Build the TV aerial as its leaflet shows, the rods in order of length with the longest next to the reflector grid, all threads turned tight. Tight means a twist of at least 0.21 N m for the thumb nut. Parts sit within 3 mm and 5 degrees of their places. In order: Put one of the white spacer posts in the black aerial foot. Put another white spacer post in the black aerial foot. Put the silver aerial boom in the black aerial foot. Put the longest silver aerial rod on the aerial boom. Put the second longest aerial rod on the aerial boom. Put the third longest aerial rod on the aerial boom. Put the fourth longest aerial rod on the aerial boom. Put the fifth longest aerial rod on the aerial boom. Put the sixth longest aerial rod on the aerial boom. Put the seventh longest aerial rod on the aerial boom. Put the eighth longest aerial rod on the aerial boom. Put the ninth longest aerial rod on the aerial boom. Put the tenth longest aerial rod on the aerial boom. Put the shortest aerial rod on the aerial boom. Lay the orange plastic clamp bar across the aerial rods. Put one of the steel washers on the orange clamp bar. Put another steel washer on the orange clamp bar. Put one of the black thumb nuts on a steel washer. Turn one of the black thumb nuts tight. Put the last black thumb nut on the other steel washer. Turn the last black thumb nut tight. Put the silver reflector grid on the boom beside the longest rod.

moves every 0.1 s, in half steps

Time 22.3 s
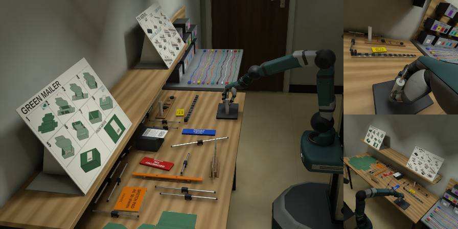C526 R561727746468592478441498580029t515524625i522567626m504567625e673654699

Rt500497500i499506500
Rt500501500
hold
R500496500
R500476500
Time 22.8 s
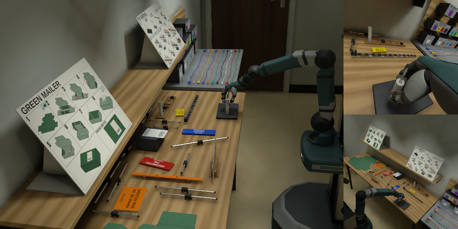C526 R561727746468592478441498580032t515523625i521571626m504571625e673654699

R500454500
R500440500
R500432500
R500426500
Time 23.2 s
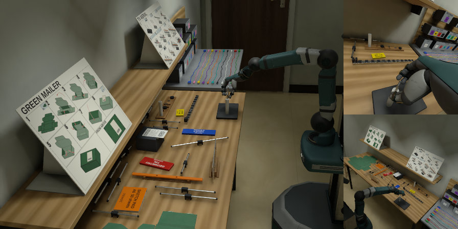C526 R561714746468592478441498580032t515523625i521571626m504571625e675654697

R499424506500502500500
R491438530500506500500
R483460557498512501500
R478490572498514501500
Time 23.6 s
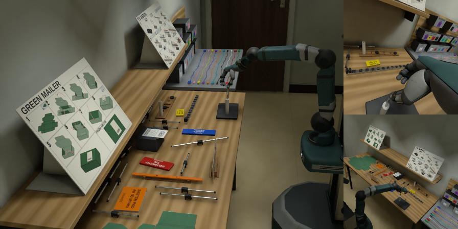C526 R558703754466592479445499584032t515523625i521571626m504571625e673654699

R480512571498512501500
R487520559500510500500
R491518544501508502500
R497508524501504502500
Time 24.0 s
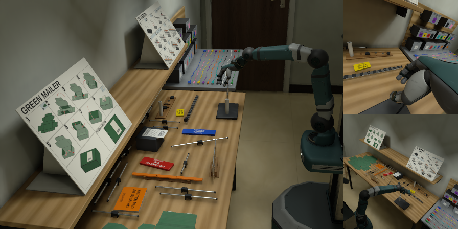C526 R555706765465592481451499587032t515523625i521571626m504571625e666655703

hold
R501500502
hold
B501500500
B508500496
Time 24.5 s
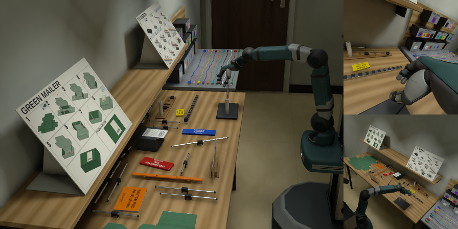C526 R555706765465592481451499587032t515523625i521571626m504571625e665655704

B522500490
B539499483
B551499478
R497502502 B558499475
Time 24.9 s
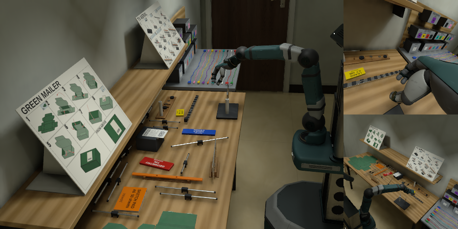C526 R545706774464592483454499589032t515523625i521571626m504571625e653655708

B559499475
B556499475
B547499480
B534499485
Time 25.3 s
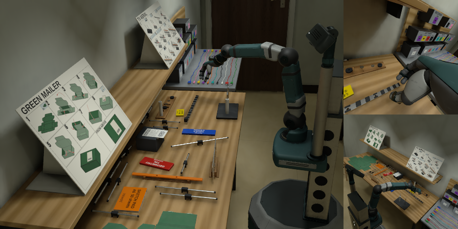C526 R529707789463592485460499592032t515523625i521571626m504571625e632655716

B517500493
B506500504
B503500517
B506500532
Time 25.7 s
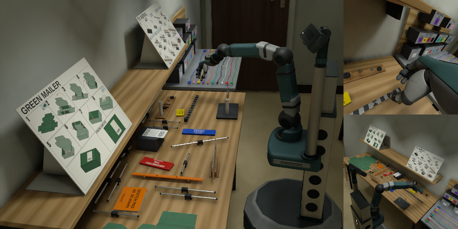C526 R524706790463592485460499592032t515523625i521571626m504571625e627655718

R499502498 B510500547
R499500496 B514501559
B516501569
R497500499 B517501574
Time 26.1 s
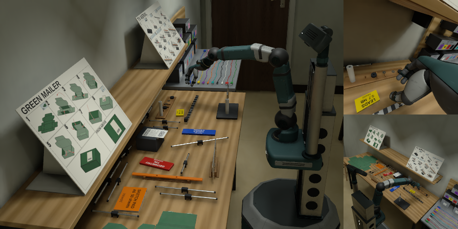C526 R507706770466592479446499584032t515523625i521571626m504571625e620655715

B518501577
R500500500500500500500 B518501576
B517501573
B515501565
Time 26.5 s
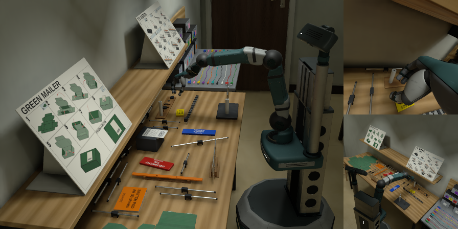C526 R489706738471592472429499571032t515523625i521571626m504571625e611655709

B512501554
B509500541
R501498502 B506500526
B503500512
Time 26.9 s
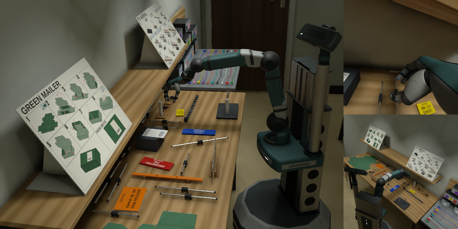C526 R482706719475592469421499561032t515523625i521571626m504571625e607655705

R499500503
R501500502
hold
hold
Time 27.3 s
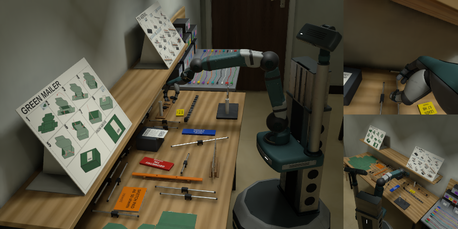C526 R482706718475592469421499561032t515523625i521571626m504571625e607655705

R490508524504500502500
R477516549508502504500
R465528577512504507500
R457532591513504508500
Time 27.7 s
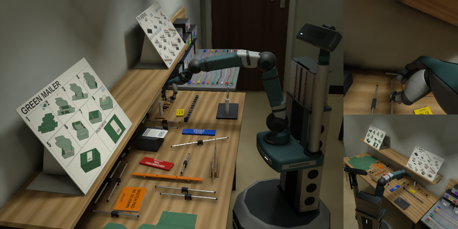C526 R478709727472592473421494562032t515523625i521571626m504571625e603656706

R456534599511508505500
R457532598505512504500
R464530587496518501500
R470528573489520498500
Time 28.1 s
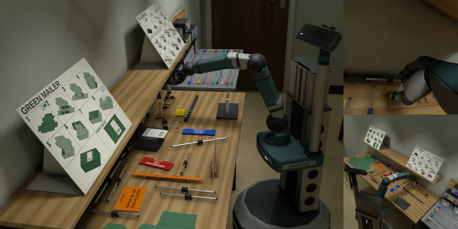C526 R469716746468592478427491567032t515523625i521571626m504571625e592660712

R479524555483522497500
R488520539483520497500
R494512521489512498500
hold
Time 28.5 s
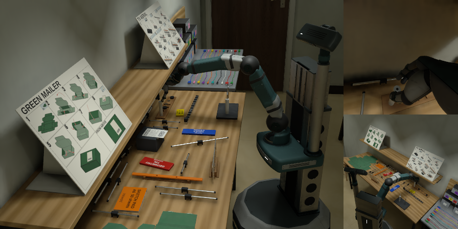C526 R465720754468591473436500577032t515523625i521571626m504571625e585663716

hold
hold
R501512502
R501524502
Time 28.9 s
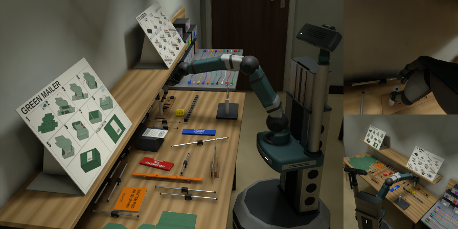C526 R465721754468591473436500577032t515523625i521571626m504571625e585664716

R501532502
R500532500
R500530500
R500524500
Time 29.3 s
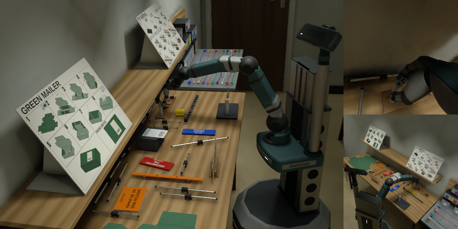C526 R465727754468591473436500577032t515523625i521571626m504571625e584664717

R500514500
hold
hold
hold
Rt500506500i500494500m500495500
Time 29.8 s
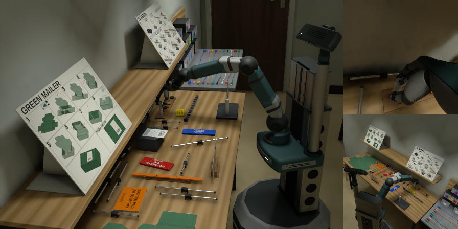C526 R465729754468591473436500577032t515523625i521571626m504571625e584664717

hold
Rt500506500i500494500m500495500
Rt500505500i500494500m500495500
Rt500505500i500494500m500495500
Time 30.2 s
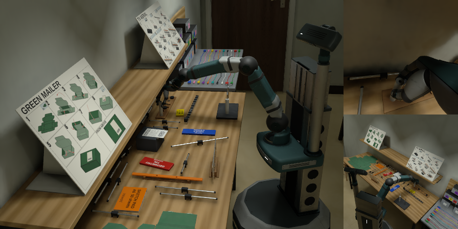C526 R465729754468591473436500577019t515530625i521563626m504565625e584664717

Rt500505500i500494500m500495500
Rt500500499i500498500m500495500
Rt500500499i500499499m500494500
Rt501507498i500494498m500499499
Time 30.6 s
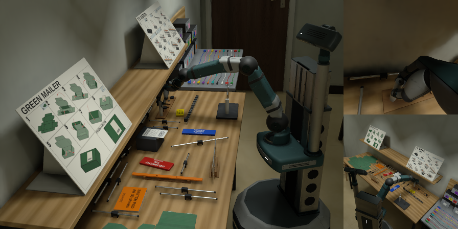C526 R465729754468591473436500577015t515530625i521560626m504559626e584664717

Rt502516496i500490497m500499498
Rt502518495i499490497m500498498
Rt501516496i499490497
R500492500t502514496m501495498
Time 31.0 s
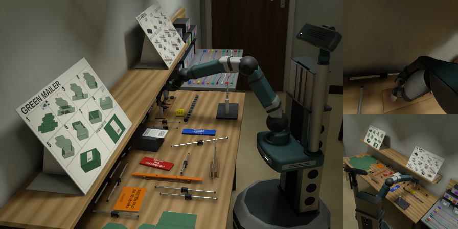C526 R465729754468591473436500577012t514533624i521559626m504561625e584664717

R500480500
R500470500t502513496
R500468500
R500474500
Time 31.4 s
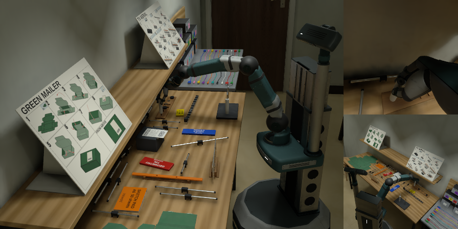C526 R465724754468591473436500577012t514533624i521559626m504561625e585664716

hold
hold
hold
R512482497504498502500
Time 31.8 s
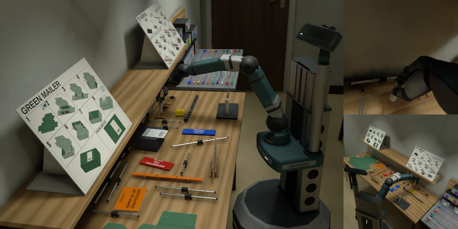C526 R465723754468591473436500577012t514533624i521559626m504561625e585664716

R526466492509496506500
R549456484509494506500
R562458478507496503500
R560454479500500500500t503514495i499489496m500494497
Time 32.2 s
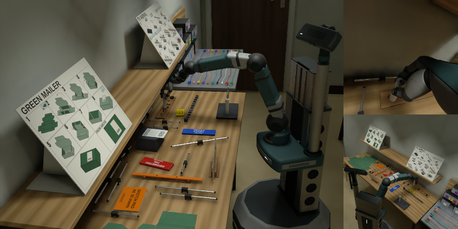C526 R474715751465591477434494575012t514533624i521559626m504561625e595659712

R548454485495504496500t503516495i499488496
R530462492491506494500t503518494i499487495m500493497
R520470494491506494500t502513496i499490496m500495498
R509482496
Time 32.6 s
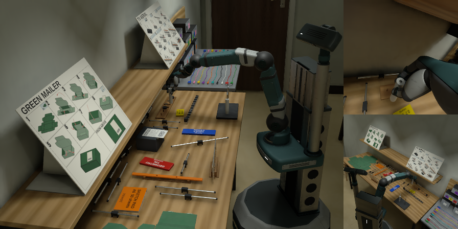C526 R482707749467591474436499577011t515533624i521559626m504560625e602657710

R503494498i500491497
Rt502514496
hold
B500500502
